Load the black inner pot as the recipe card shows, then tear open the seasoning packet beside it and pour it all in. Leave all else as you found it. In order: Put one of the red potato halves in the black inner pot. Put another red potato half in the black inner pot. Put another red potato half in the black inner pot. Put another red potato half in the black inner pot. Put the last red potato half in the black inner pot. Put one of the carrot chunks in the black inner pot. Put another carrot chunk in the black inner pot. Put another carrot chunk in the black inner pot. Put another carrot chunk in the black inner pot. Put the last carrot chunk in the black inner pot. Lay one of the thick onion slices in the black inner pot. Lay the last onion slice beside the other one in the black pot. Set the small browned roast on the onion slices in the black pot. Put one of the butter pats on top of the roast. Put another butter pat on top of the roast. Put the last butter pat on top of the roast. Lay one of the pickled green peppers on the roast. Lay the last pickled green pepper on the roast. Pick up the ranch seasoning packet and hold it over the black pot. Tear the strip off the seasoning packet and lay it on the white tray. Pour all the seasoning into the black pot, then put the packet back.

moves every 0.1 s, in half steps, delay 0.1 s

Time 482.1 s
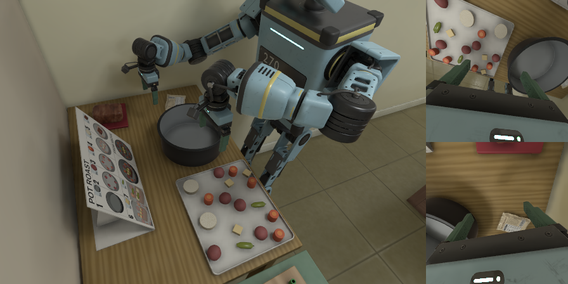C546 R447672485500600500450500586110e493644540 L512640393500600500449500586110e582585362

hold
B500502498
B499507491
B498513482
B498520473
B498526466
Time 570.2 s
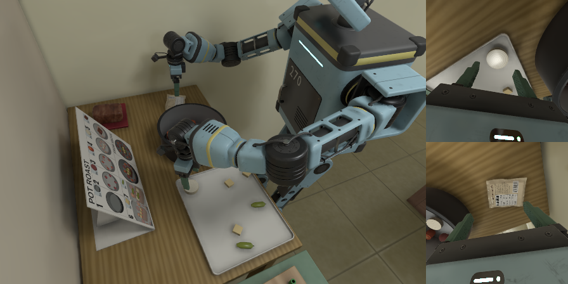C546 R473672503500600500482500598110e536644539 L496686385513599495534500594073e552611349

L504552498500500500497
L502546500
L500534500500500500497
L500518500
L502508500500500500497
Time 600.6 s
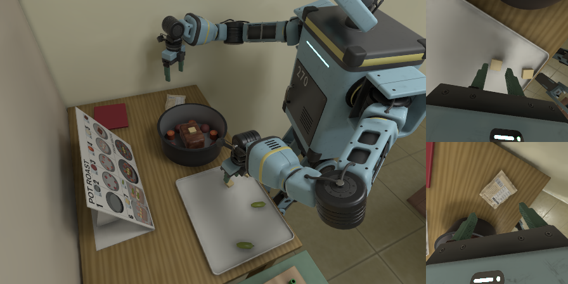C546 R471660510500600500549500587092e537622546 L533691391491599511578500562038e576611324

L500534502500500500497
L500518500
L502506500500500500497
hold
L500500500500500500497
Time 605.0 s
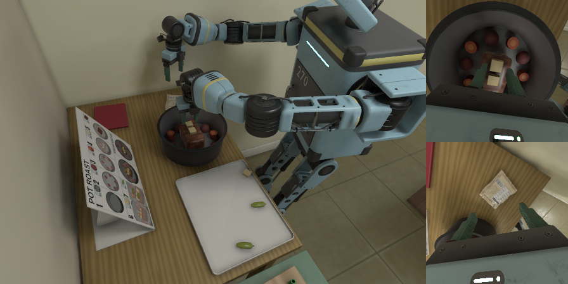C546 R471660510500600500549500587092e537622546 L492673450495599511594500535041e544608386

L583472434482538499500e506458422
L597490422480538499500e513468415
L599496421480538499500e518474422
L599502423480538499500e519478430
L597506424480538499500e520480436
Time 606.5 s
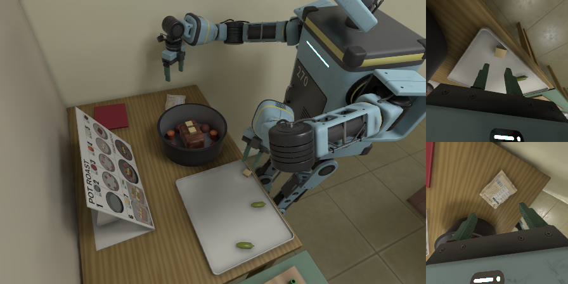C546 R471660510500600500549500587092e537622546 L550684403478593470581500441034e553600351

hold
hold
hold
L497512492
L494528487
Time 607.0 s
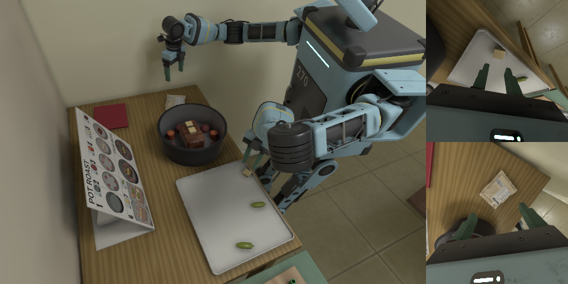C546 R471660510500600500549500587092e537622546 L550685403478593470580500440034e553601351

L496544488
L497550494500500500497
L500546500500500500496
L500534502
L500518500500500500497
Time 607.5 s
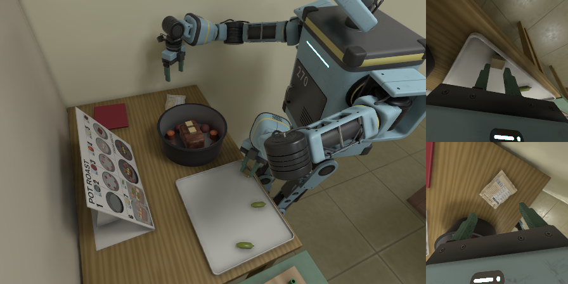C546 R471660510500600500549500587092e537622546 L549696401477593470580500441030e553608351

hold
L504512497500500498497
hold
hold
L500500500500500500496
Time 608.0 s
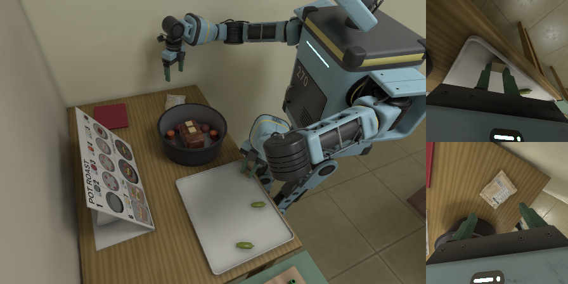C546 R471660510500600500549500587092e537622546 L549698401478593470580500441026e553609351

L500498500500500500509
L500480500
L498456500500498500500
L494424501500486500500e499448492
L489404506502474500500e501436494
L468396517504462499500
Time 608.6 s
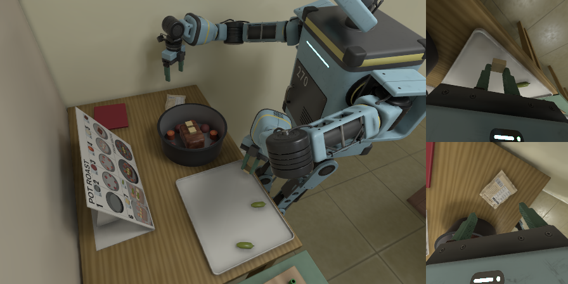C546 R471660510500600500549500587092e537622546 L549692401478593470581500442027e553603350

L447400533508452497500
L423424549512446496500
L406450560514446500500
L397474565516448499500
L393490568516452501500
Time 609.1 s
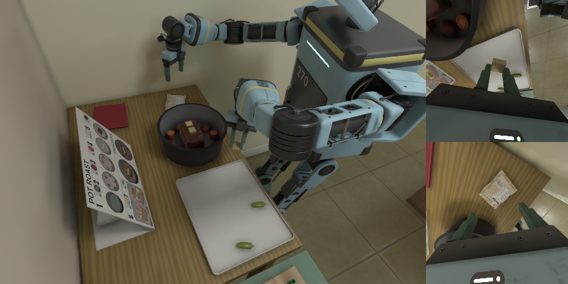C546 R472660510500600500549500587092e538622546 L536667409492595470598501480027e551593355

L389500568514454502500e473516573
L393508566512456500500e475520585
L411520553502462500500e478526593
L435532537489470498500
L452540526483476495500
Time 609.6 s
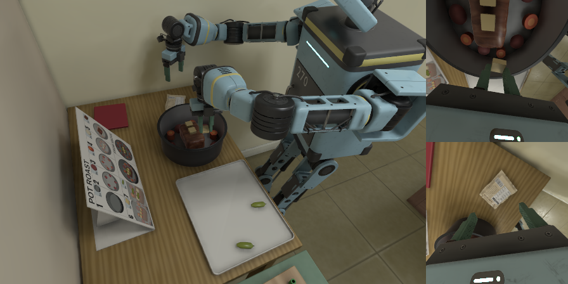C546 R471660510500600500549500587092e537622546 L506666428505598481596500527027e544598376

L470544513479486493500
L488548502477494494500
L497546496483498495500
L499538496491500497500
L499522496
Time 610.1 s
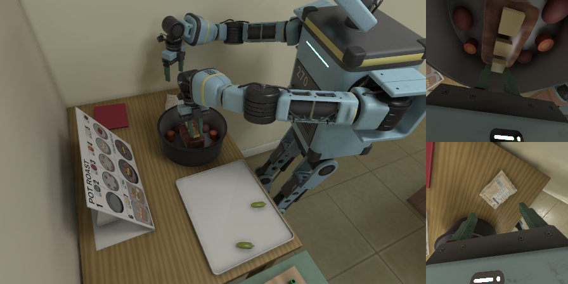C546 R471660510500600500549500587092e537622546 L499678431515593467592499539027e544608398

hold
hold
hold
L500502500500500500515
hold
hold
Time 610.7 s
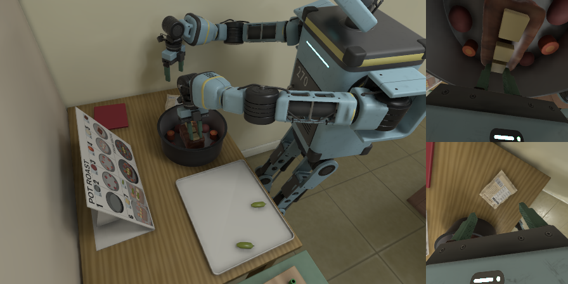C546 R471660510500600500549500587092e537622546 L499680431515593465592500539027e545610400

hold
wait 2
L500478500502500502500
L502458500505500503524
L507454493515502506500
L516462485528504510500e496460397
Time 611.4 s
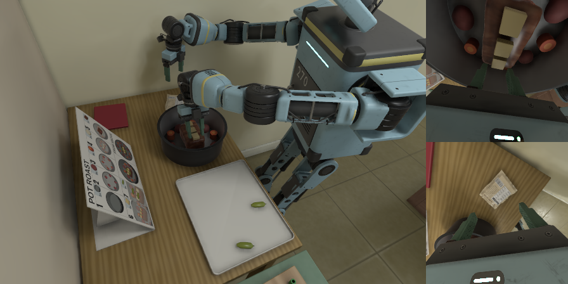C546 R471660510500600500549500587092e537622546 L499677431514593466592500539042e544607396

L519460479532504513500
L540466459526506510500
L563480435517508505500
L578490417511508502500
L584496407504508499500e549486379
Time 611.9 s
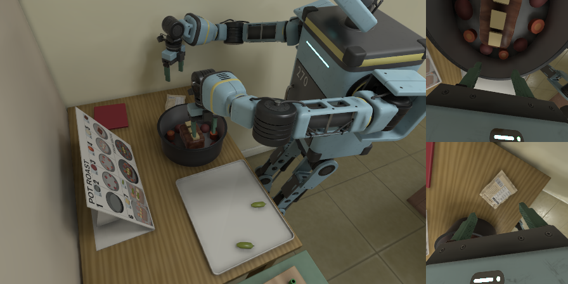C546 R471660510500600500549500587092e537622546 L506667424504599487594501534066e547599365

L589500401500508498500e557484388
L589500401500510498500e568488392
L589506401500510498500e577496397
L589510399500510498500e587500401
L589524401502510498500e596510406
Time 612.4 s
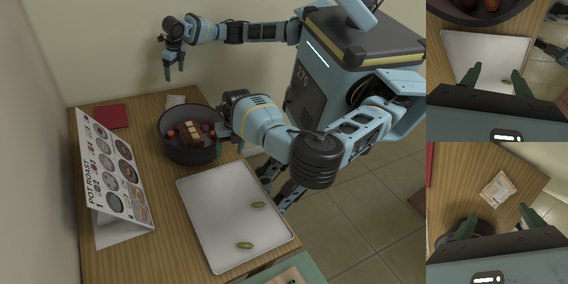C546 R471660510500600500549500587092e538621546 L531667397502599490597501526066e563596335

L586536405504510499500e606518414
L579550414504510499500e606526426
L568560428506510501500e597528446
L550562447506508501500
L531548467504506501500
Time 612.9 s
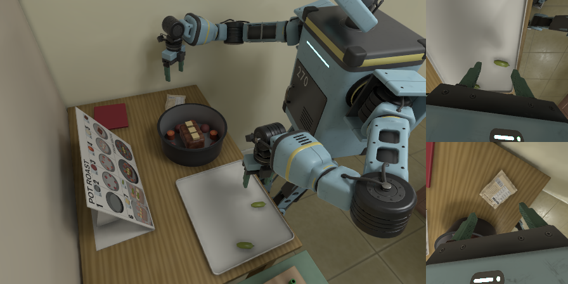C546 R472660510500600500549500587092e537622546 L553678373501600494599500517066e591601314

L516530483
L505516493
hold
L500500500
hold
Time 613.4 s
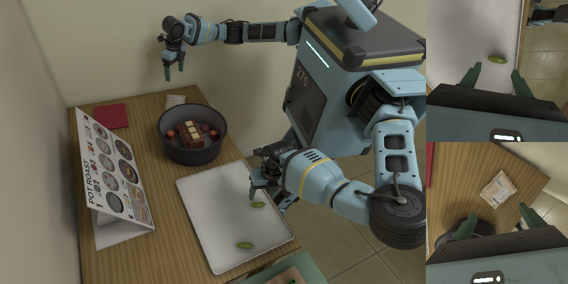C546 R471660510500600500549500587092e537622546 L558685368500600496599500514066e597604311

L500500500502500500500
hold
hold
L502516498
L504532497500500500497
L504546497
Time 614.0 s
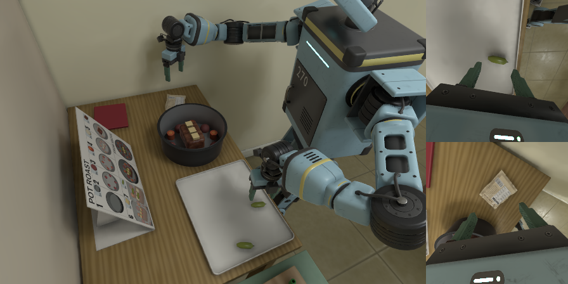C546 R471660510500600500549500587092e537622546 L558686368500600497599500514066e598604311

L502552498500500500497
L502548500
L500536500500500500497
L500518500
L500506500500500500497
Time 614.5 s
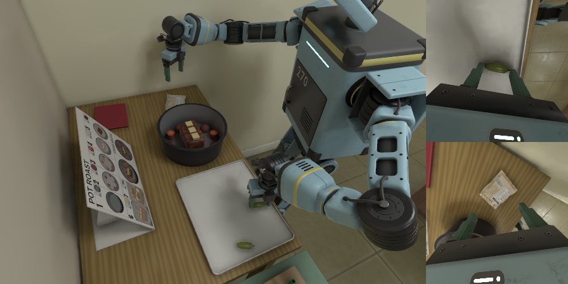C546 R471660510500600500549500587092e537622546 L558698368501600497599500514057e595609312

hold
L500500500500500500497
hold
L500500500500500500497
hold
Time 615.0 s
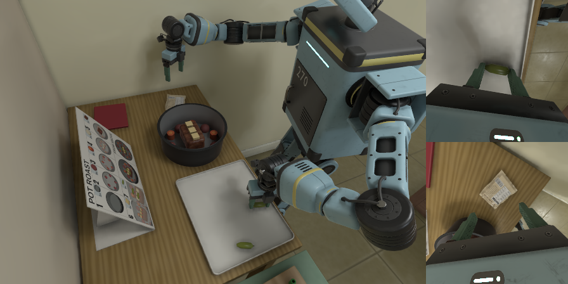C546 R471660510500600500549500587092e537622546 L558699368501600497599500514051e595609312

hold
hold
hold
L500480500
L500456500500502500500e507476495
L496428503500510500500
